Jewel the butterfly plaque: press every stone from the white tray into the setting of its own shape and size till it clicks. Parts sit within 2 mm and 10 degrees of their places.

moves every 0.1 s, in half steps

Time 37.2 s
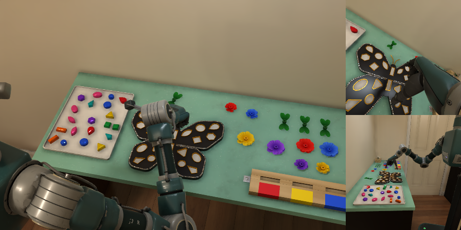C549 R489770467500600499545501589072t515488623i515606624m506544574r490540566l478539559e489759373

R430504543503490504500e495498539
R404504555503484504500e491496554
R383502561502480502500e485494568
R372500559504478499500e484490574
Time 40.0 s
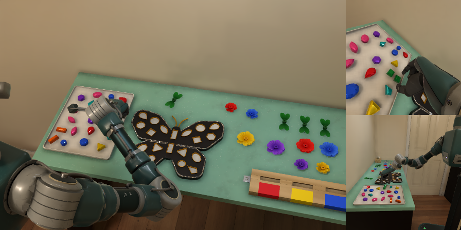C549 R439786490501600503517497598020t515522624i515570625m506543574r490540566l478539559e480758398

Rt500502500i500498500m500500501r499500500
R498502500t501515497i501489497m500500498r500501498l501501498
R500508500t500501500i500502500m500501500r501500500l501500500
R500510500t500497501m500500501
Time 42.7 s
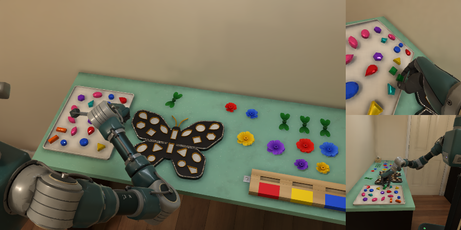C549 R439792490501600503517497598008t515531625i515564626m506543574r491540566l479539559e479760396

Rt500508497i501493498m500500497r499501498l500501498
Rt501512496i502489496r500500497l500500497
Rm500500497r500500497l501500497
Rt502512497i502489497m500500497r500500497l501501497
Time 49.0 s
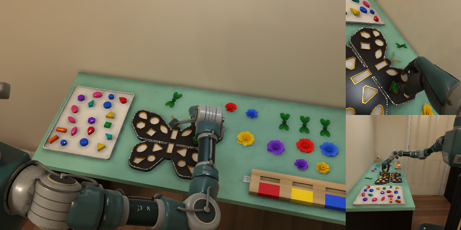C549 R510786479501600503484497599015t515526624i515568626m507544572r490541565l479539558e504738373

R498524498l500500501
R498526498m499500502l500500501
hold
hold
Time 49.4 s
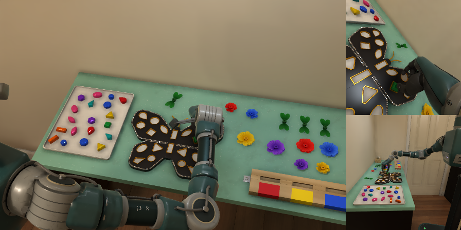C549 R510786479501600503484497599016t515525624i515568626m506544573r490541566l479539560e504738374

R497508496m500500501
R494492499500498500500
R477482506502496500500
R454476514502494500500
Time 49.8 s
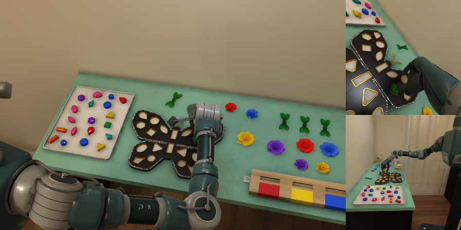C549 R507785480501600502481498598015t515525624i515568626m506544574r490541566l479539560e504738374

R429480525502494500500
R416488533502494500500
R407496537500492500500
R405498537500492500500e485512543
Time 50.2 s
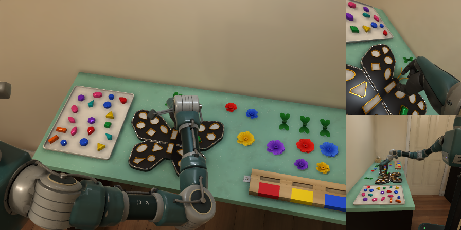C549 R489783487500600503476497597015t515525624i515568626m506544574r490541566l479539560e501741380

R403498537500494500500
R403498537500494500500
R403500537500492500500
R403500537500492500500
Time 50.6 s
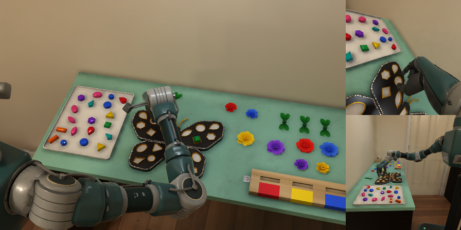C549 R469783495500600503471498596015t515525624i515568626m506544574r490541566l479539560e496744391

R403498537500494500500
R403498537500494500500
R405498537502494500500
R405500537502494500500
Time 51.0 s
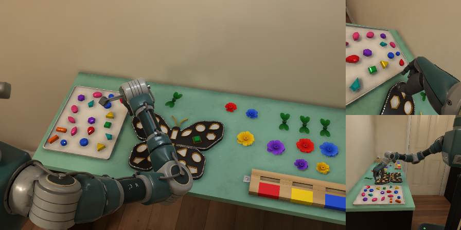C549 R449783504500600503467497594015t515525624i515568626m506544574r490541566l479539560e488747403

R403500537500494500500
R403498537500492500500
R403498537500492500500
R405500537502494500500e446494554
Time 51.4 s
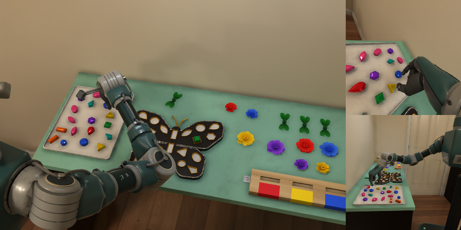C549 R431783511500600502463498593015t515525624i515568626m506544574r490541566l479539560e477748415

R409504536502494500500
R418506533502494500500
R437512523500494500500
R458520513500494500500
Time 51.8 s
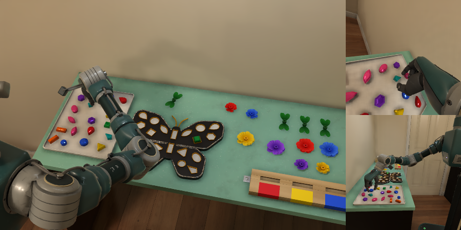C549 R413785518500600502458498591015t515525624i515568626m506544574r490541566l479539560e466747424

R481530505
R494534501
R498528498
R498518498
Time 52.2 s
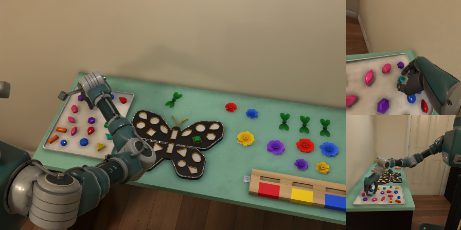C549 R412791519500600503457497590015t515525624i515568626m506544574r490541566l479539560e463749424

R498508498
hold
hold
R498502500t500505500i500494500
R498502500500500502500
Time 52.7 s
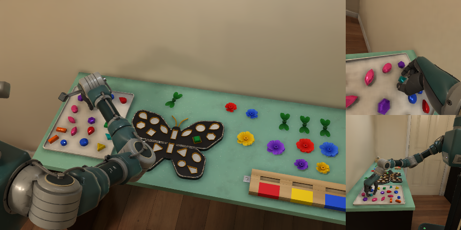C549 R411792519499600503457497590012t515527625i515565626m506544574r490541566l479539560e462749424

Rt500505500i501494500
Rt500505500i501494500
Rt500505500i501494500
Rt500506500i500494500
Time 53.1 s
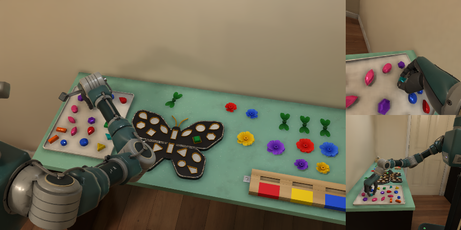C549 R411792519499600503457497590006t515531625i516560626m506544574r490541566l479539560e462749424

Rt500504498i500496498
Rt501509497i501492497m500500498r500500498l500500498
Rt501513495i502488495m500500497r500500497l501500497
Rt501513496m500500497r500500497
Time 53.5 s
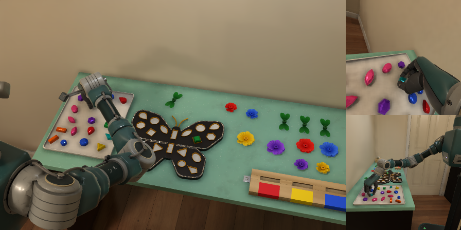C549 R411792519499600503457497590004t515532624i516558625m506544572r490541563l479539557e462749424

Rm500500497r500500497l501501497
Rm500500497r500500497
Rm500500497r500500497l500500498
Rm500500497r500500497l500500498
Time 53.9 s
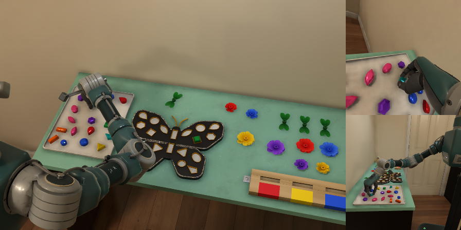C549 R411792519499600503457497590004t515532624i516558625m506544569r490541560l479540555e462749424

R498498498
R498484498m500500497r500501497l500501498
R501468496500504500500t501510497i502490497m500500497l500501498
R513458480500514500500t500507498i501494498m500500497
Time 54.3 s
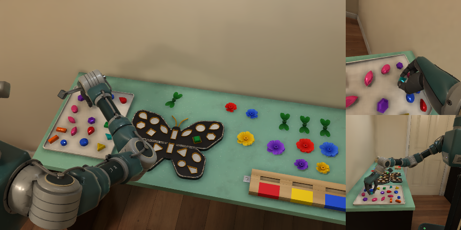C549 R412789519499600503458497591005t515532624i516558625m506545566r490541557l479541552e463749424

R527462459500522500500t501506499i501495499m500500499r499501500l500501500
R544472436500526500500i501494498m500500501r499501501l500500501
R555484421500528500500t501508498i501492497
R560494412500528500500t501509498i501491497m501500500
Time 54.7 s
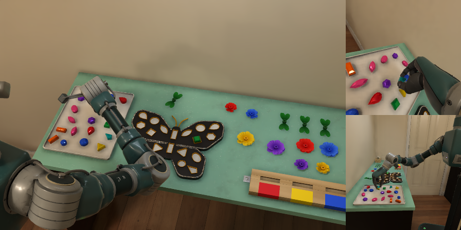C549 R422782504499600504478496598005t515532624i516559625m506545565r490542558l478541552e473752414

R563498410500528498500t501510497i501490497m500500499r500501499l500501499
R563502408498526498500t501512497m500500498e553510420
R563502408498526500500t501512496i502488496e552506416
R563502408498528500500r500500499e546504413
